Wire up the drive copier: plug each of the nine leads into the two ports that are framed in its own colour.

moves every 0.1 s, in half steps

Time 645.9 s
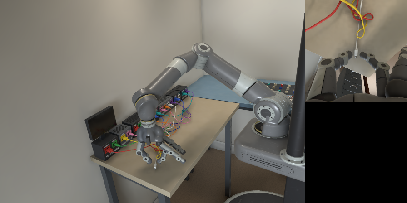C523 R480655447500600500599500488020t500477676i530624657m500521678r470625657e548564516

R502524501
R502520501
R500510500
R500504500
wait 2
Rt500504500m500495500
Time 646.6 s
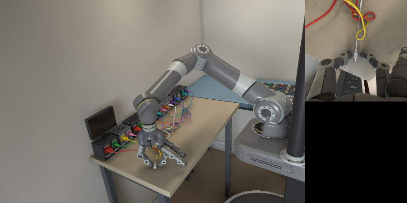C523 R481658447500600500599500488020t500477675i530624657m500521678r470625657e547566516

R500504500500502500500
hold
Rt500504500m500495500
Rt500504500
Rm500495500
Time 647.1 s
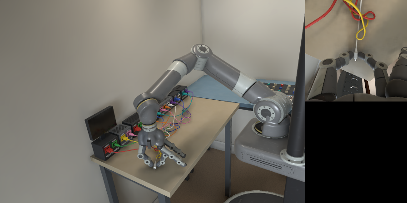C523 R481658447499600500599501487010t500481676i530624657m500515678r470625657e547565516

Rt500499500m500499500
Rt500509496i500498502m500485493r500496503
Rt500518492i500494505m500472485r500493506
Rt500525488i500493506m500464479r500493506
R502502501i500492506m500466480r500492506
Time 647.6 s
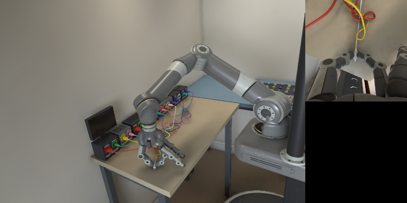C523 R480659447499600500599501487005t500483675i530619662m500511676r470619662e547566516

Ri500492506r500492506
R503502500i500492506r500492506
R512498494i500492505r500492505
R525494492498498499500i500492505r500492505
R539492493500496500500i500493504r500492505
